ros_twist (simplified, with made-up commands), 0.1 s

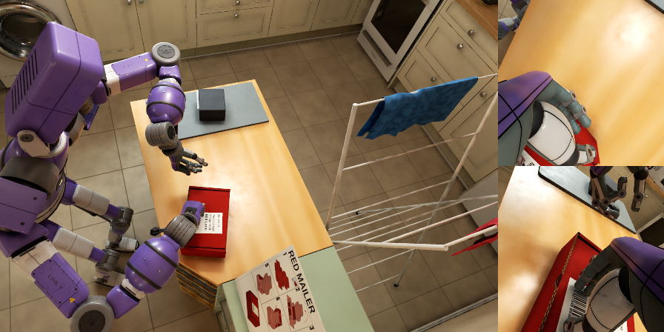R 458 -22 888, 10 1 -99, 0 100 1, 37, tips 15 21 125, 21 72 126, 4 73 126, -12 73 122. L 452 159 953, 87 6 -50, 50 3 87, 22, tips 15 -29 124, 24 -65 125, 6 -65 125, -10 -40 66. Base. Camera 580 -431 1986, 3 51 -86, 99 12 11

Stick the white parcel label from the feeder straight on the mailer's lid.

right_twist: {linear: {x: 0.019, y: -0.119, z: 0.139}, angular: {x: 0.00, y: 0.00, z: 0.00}}
right_gripper: {position: 0.036}
right_thumb: {thumb_x: 0.000, thumb_y: 0.000, thumb_z: 0.000}
right_index: {index_x: 0.000, index_y: 0.000, index_z: 0.000}
right_middle: {middle_x: 0.000, middle_y: 0.000, middle_z: 0.000}
right_ring: {ring_x: 0.000, ring_y: 0.000, ring_z: 0.000}
left_twist: {linear: {x: 0.000, y: 0.000, z: 0.000}, angular: {x: 0.00, y: 0.00, z: 0.00}}
left_gripper: {position: 0.022}
left_thumb: {thumb_x: 0.000, thumb_y: 0.000, thumb_z: 0.000}
left_index: {index_x: 0.000, index_y: 0.000, index_z: 0.000}
left_middle: {middle_x: 0.000, middle_y: 0.000, middle_z: 0.000}
left_ring: {ring_x: 0.000, ring_y: 0.000, ring_z: 0.000}
cmd_vel: {linear: {x: 0.000, y: 0.000}, angular: {z: 0.00}}
